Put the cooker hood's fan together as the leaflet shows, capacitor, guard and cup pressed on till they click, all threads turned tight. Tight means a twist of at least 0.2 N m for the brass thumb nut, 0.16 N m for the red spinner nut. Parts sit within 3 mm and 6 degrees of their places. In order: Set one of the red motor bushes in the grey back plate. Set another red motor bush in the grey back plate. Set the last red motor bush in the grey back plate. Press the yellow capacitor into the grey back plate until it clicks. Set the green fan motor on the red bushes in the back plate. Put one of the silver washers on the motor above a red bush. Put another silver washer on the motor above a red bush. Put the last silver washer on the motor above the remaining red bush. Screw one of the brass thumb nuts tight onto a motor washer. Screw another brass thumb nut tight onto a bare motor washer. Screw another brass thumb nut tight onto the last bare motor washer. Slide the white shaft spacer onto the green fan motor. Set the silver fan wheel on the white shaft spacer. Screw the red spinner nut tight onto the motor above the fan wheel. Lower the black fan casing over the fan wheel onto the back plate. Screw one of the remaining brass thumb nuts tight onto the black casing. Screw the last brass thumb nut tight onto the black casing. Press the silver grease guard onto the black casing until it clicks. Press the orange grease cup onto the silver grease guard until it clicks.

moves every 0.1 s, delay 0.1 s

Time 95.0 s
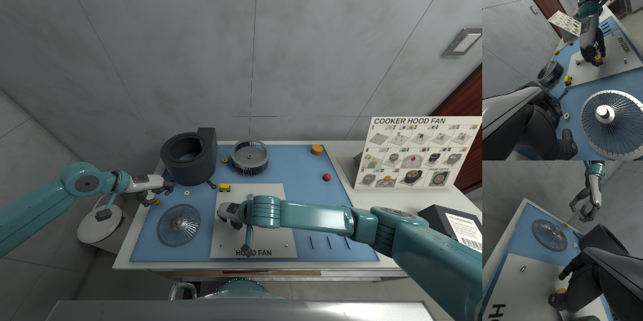C548 R489639302500600500414500551018t515523625i515570625m507543575e582592280 L430625319500600500422500438016t517475607i517431608m506456574e373576245 E500549

R511500504500459500500
R509499505500468500500t498500500
R505499503499480501500t499500500i500495500
R502500501499491501500
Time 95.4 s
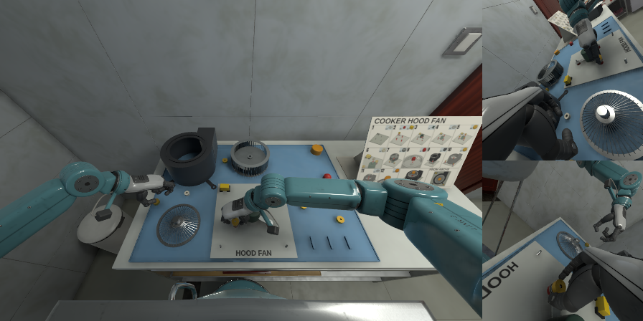C549 R493639303500600501400500502017t515524624i515569625m507543575e586578289 L430625319500600500422500438016t517475607i517431608m506456574e373575244 E500549

Ri500495500
R500500500t500501500i500499500
Rt501509498i501492498m500500499
Rt502520495i503482494m500500497
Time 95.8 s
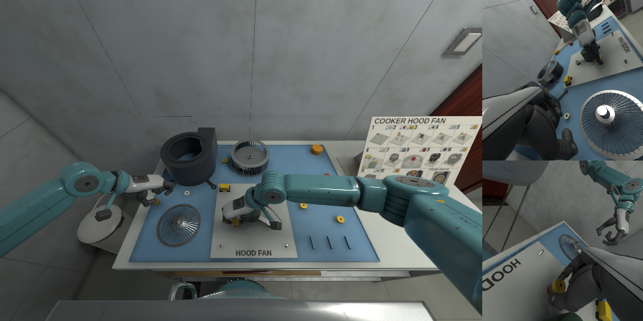C549 R493639304499600500400499497013t516526624i515565626m507543574e586577291 L430625319500600500422500438016t517475607i517431608m506456574e373575244 E500549

Rt503528490i505472488
Rt502524492i504475490m500500497
Rt502525491i505474489m500500497
Rt502527489i505472487m500500497
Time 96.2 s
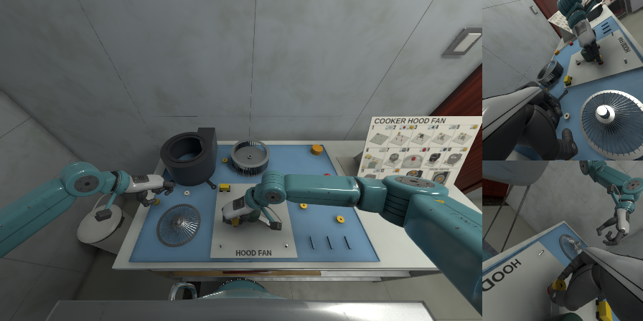C548 R493639304499600500400499497009t516530624i518563625m507543571e586577291 L430625319500600500422500438016t517475607i517431608m506456574e373575244 E500549

Rm500500497
Rm500500497
Rm500500497
hold
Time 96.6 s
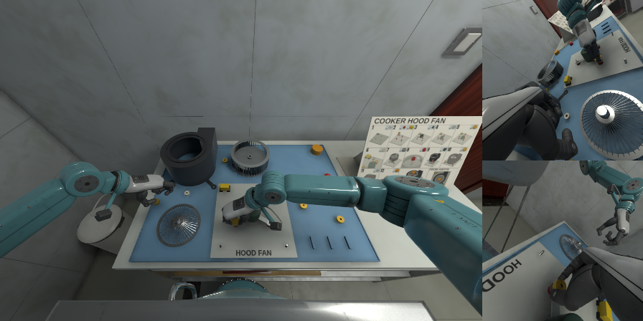C548 R493639303499600500400499497008t517530623i515563625m507544566e586577290 L430625319500600500422500438016t517475607i517431608m506456574e373575244 E500549

Rm500500497
R500500502501504500500
R500500502501512499500
R501500502500519499500m500501499
R501500502500524500500
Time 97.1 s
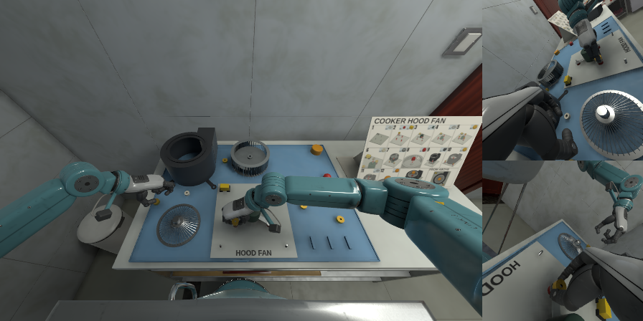C548 R493639303500600500400500505008t516530623i515562625m507544564e586578290 L430625319500600500422500438016t517475607i517431608m506456574e373575245 E500549

R501500502500526500500
R501500503501527500500
R501499503501528500500
R502499503501528500500
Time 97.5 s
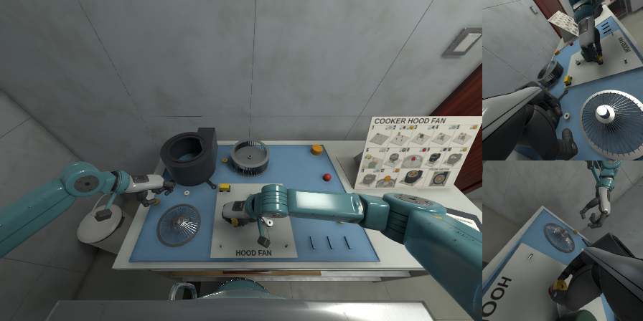C548 R493639303500600500410500544008t514531623i515562624m507544563e586588281 L430625319500600500422500438016t517475607i517431608m506456574e373575245 E500549

R502499503501527500500
R502499503501527500500
R503499503500524500500
R503499503500517499500
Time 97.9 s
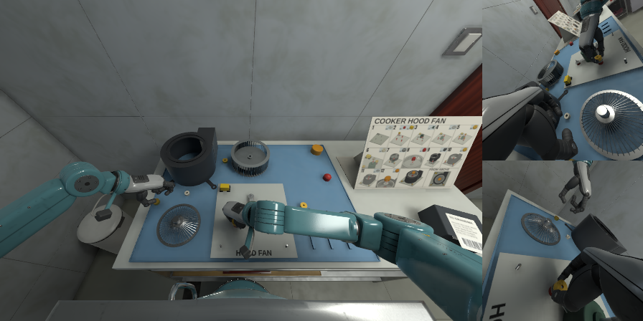C548 R492639303499600500433500574007t513531623i516562624m507544563e581596275 L430625319500600500422500438016t517475607i517431608m506456574e373575244 E500549

R503499503501512499500
R504499503501511499500t508526490e495503497
R504499503501511500500e495502498
R504499503500510500500e495504497
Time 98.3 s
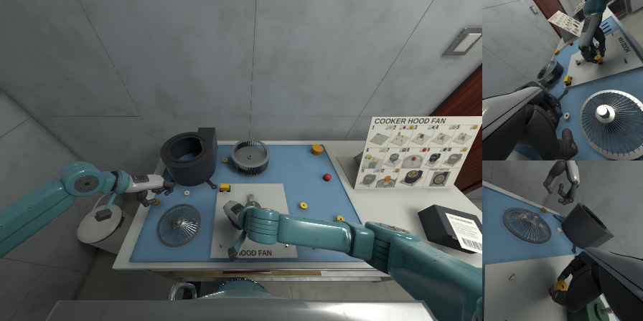C549 R492639303499600500445500583007t512531623i516562624m507544563e579598273 L430625319500600500422500438016t517475607i517431608m506456574e373576244 E500549

R504499502500510499500e494505496
R504500502500510499500
R504500502501510499500
R504499502501510499500
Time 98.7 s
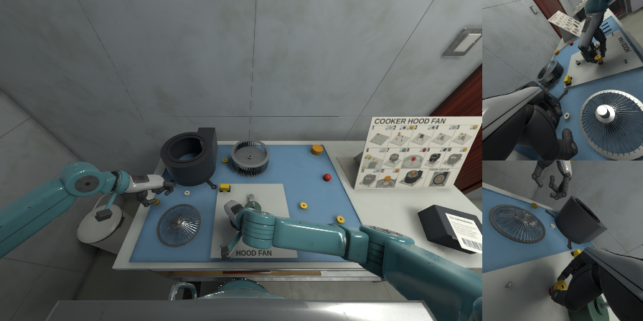C549 R492639303499600500456500590007t513531623i516562624m507544563e576600272 L430625319500600500422500438016t517475607i517431608m506456574e373576244 E500549

R504499502500511499500
R501500500500500500500
hold
Rt508526489i504475488
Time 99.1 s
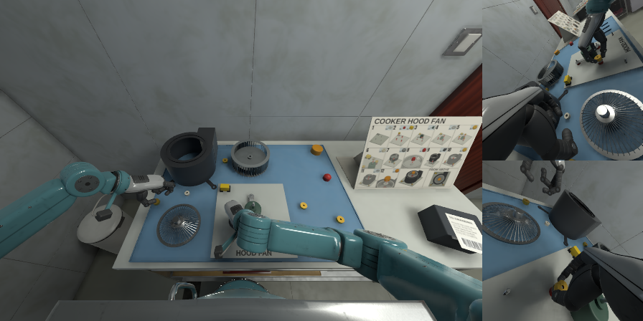C549 R492640303499600500461500592007t513531623i516561624m507544563e574601271 L430625319500600500422500438016t517475607i517431608m506456574e373576244 E500549

hold
hold
R500499500500493500500
R500499500500487500500t505519493i500479491
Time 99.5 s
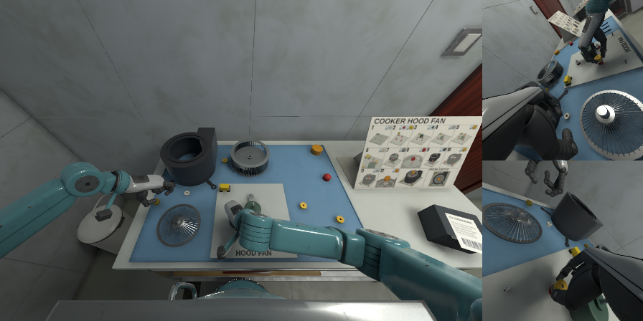C548 R492640303499600500461500592006t515532623i519561624m507544563e574601271 L430625319500600500422500438016t517475607i517431608m506456574e373576244 E500549

R500499501500490500500t502507498i500493498
Rt499499500i501501500
Rt499499500i501501500
R500500500t500499500i501502500
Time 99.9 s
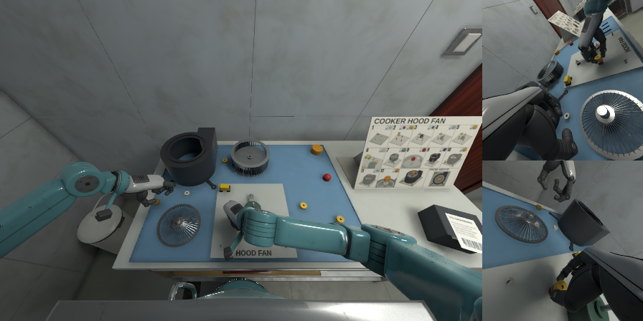C549 R492639303500600500449500586008t515530623i519562624m507544563e577599272 L430625319500600500422500438016t517475607i517431608m506456574e373576244 E500549

Rt500499500i501502500
Rt500497499i501504500
Ri500502500
Rm500500501
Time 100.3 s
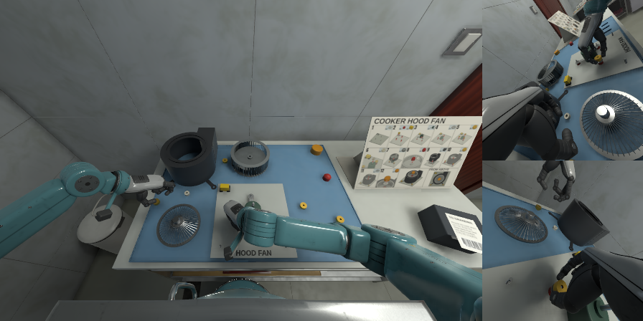C549 R492639303500600500450500586013t515527623i520566624m507544563e577599272 L430625319500600500422500438016t517475607i517431608m506456574e373576244 E500549

Rt500497501i498502501m500499505
R500500500500499500500t500498502i495505501m499499511
R500500500500495500500t501503501i497499500m499500509
R501500500500489500500t501499501i498502500
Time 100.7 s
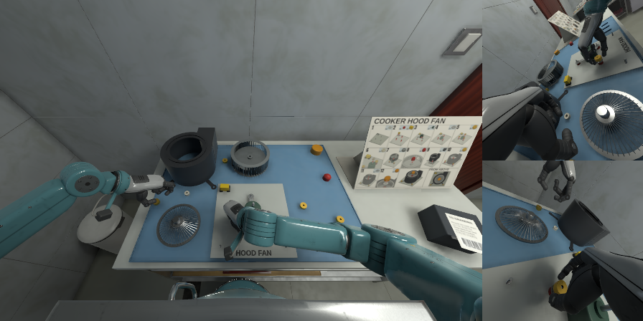C549 R492639303500600500448500586017t515524624i516569625m506543571e577599272 L430625319500600500422500438016t517475607i517431608m506456574e373576244 E500549

R502500500500480500500m500500502e516485512
R502499501500472500500t500498500i499502500
R502499501500468500500
R502500501500469500500
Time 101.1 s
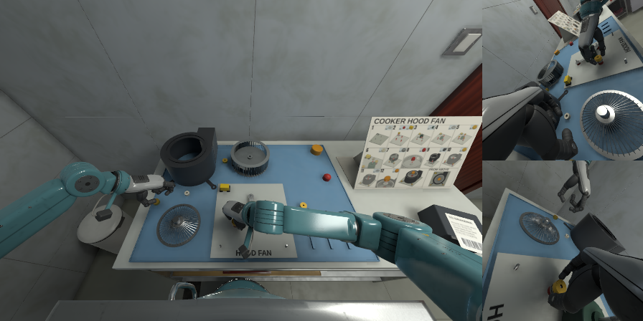C549 R492639304500600500419500559018t515524624i515570625m506543574e585591279 L430625319500600500422500438016t517475607i517431608m506456574e373576244 E500549

R502500501500477500500
R501499500500485500500t500502500i500498500
R501499500500492500500t500505500i500496500
Ri500496500
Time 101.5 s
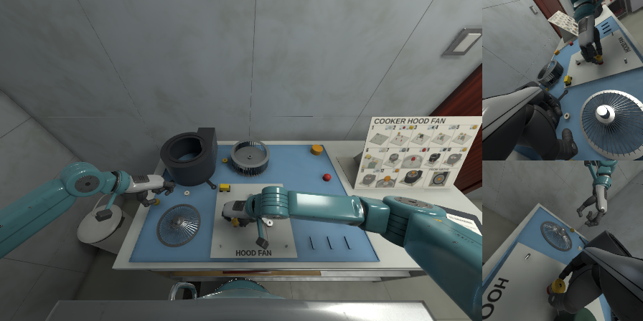C549 R493639304500600501407500538017t515524624i515569625m506543574e587586283 L430625319500600500422500438016t517475607i517431608m506456574e373576244 E500549

Rt500504500i500496500
Rt500503500i500496500
Rt500503500i500501500
Rt499500500i500499500
Rt501511497i502487496m500500498
Rt502522492i504475491m500500497
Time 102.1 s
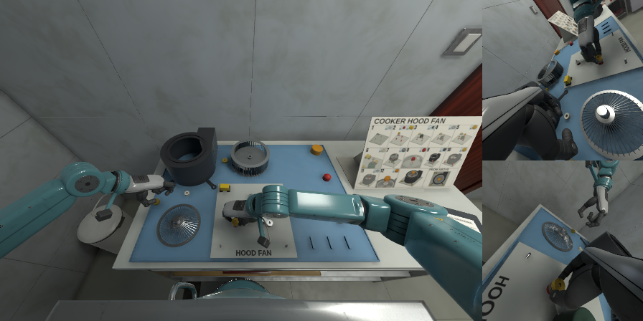C549 R493639304500600501407500537010t515529624i515566626m506543574e587585283 L430625319500600500422500438016t517475607i517431608m506456574e373576244 E500549

Rt503530488i505469487m500500497
Rm500500497
Ri504470487m500500497
Rt503529488m500500497
Rm500500497
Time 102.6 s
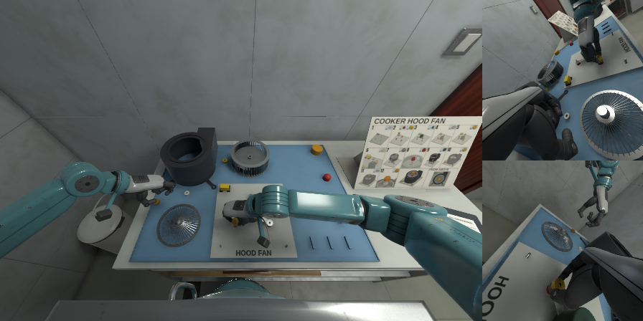C549 R493639304500600501407500537007t516531624i516564625m506543569e587585283 L430625319500600500422500438016t517475607i517431608m506456574e373576244 E500549

hold
Rm500500497
hold
Rm500500497
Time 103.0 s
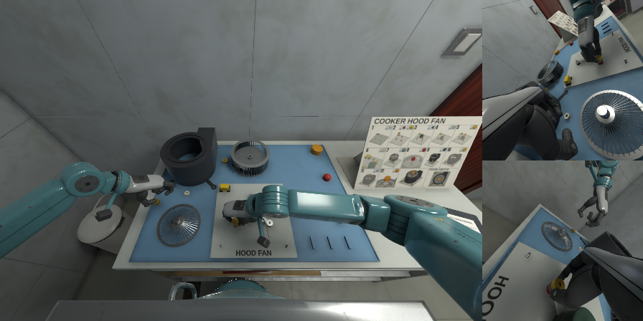C549 R493639304500600501407500537007t516531624i516564625m506543565e587585283 L430625319500600500422500438016t517475607i517431608m506456574e373576244 E500549

hold
R500500499499504500500
R499501499499511500500m500501499
R499500499500515500500
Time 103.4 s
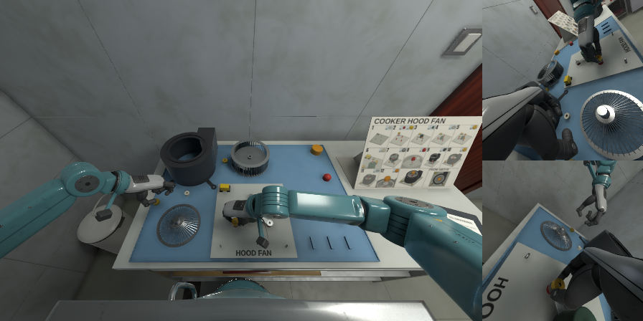C549 R493639304500600500410500544007t515531624i517564625m506544563e587587282 L430625319500600500422500438016t517475607i517431608m506456574e373576244 E500549

R500500499500515500500
R500500500500514500500
R500500500500513500500e495508494
R500500500501513500500t508529488m500501500
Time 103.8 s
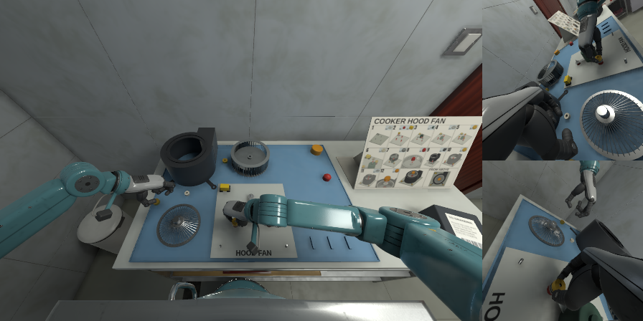C549 R493639304500600500420500560007t512532624i517563625m506544563e585590279 L430625319500600500422500438016t517475607i517431608m506456574e373576244 E500549

R500500501501513500500
R500500501500511500500t511529488
R500500501500508500500
R500500501500506500500
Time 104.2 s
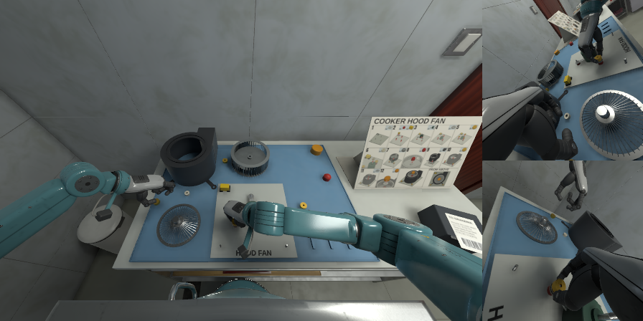C548 R493639304499600500432499573007t510531623i518563625m506545563e583594276 L430625319500600500422500438016t517475607i517431608m506456574e373576245 E500549

R501500500500505500500t513530487i503472487
R501500500500505499500
R501500501500505499500t515530487
R501500501500505500500
